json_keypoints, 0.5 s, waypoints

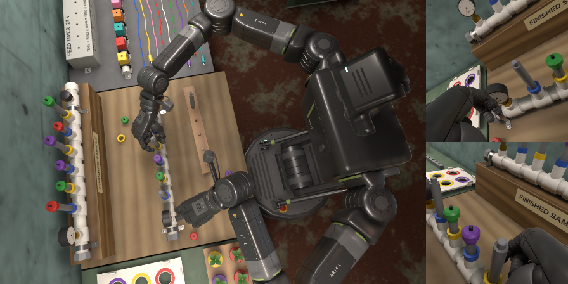R 596 -88 82, -23 41 -88, 87 49 0, 17, tips 16 25 124, 15 69 125, 7 44 66, -10 41 60, -22 41 54. L 503 138 135, 1 0 -100, -97 -26 0, 57, tips 15 -12 124, 24 -85 126, 6 -82 126, -10 -41 66, -22 -39 59. Base. Camera 464 193 991, -6 -27 -96, -98 19 0
{"right": {"points": [624.2, -137.5, 188.1, 580.3, -97.3, 82.3, 612.4, -79.0, 82.4], "thumb": [15.7, 24.5, 124.4], "index": [15.3, 68.8, 125.0], "middle": [6.9, 44.0, 66.2], "ring": [-9.8, 41.3, 59.6], "little": [-21.5, 40.8, 54.1]}, "left": {"points": [502.3, 138.9, 255.3, 466.0, 128.4, 135.1, 540.0, 148.3, 135.5], "thumb": [15.1, -12.0, 124.4], "index": [23.8, -85.1, 125.6], "middle": [6.0, -82.1, 125.5], "ring": [-9.7, -40.6, 65.6], "little": [-21.5, -38.8, 59.2]}, "base": [0.0, 0.0, 0.000]}

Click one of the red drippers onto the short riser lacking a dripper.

{"right": {"points": [627.5, -148.6, 217.6, 580.8, -110.1, 111.5, 620.6, -88.4, 111.6], "thumb": [15.7, 18.7, 124.3], "index": [15.2, 75.0, 125.0], "middle": [5.9, 43.9, 73.0], "ring": [-9.7, 39.6, 63.9], "little": [-21.8, 40.7, 57.6]}, "left": {"points": [433.3, 137.2, 184.3, 405.1, 129.3, 64.4, 461.2, 144.3, 64.3], "thumb": [15.1, -20.7, 123.9], "index": [23.8, -74.2, 125.6], "middle": [6.0, -74.6, 125.5], "ring": [-9.8, -40.6, 65.5], "little": [-21.0, -39.1, 59.3]}, "base": [0.1, 0.0, 0.000]}
